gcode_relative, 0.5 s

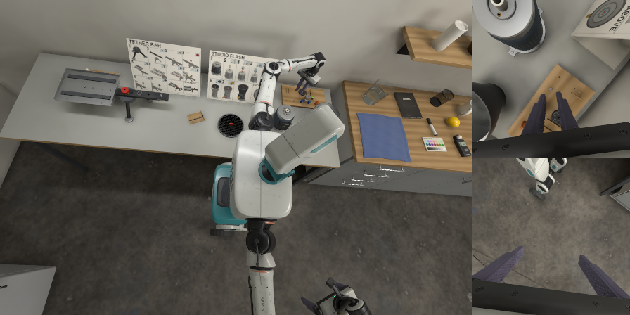R 329 -430 253, 0 0 -100, 90 43 0, 128. L 370 682 133, 0 -1 -100, -70 72 0, 24. Base. Camera -141 -234 1218, 10 35 -93, 99 4 12

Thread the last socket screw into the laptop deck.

T2 G91 G1 X5.3 Y1.9 Z-54.8 A0.2 B0.1 C6.6 S23.8
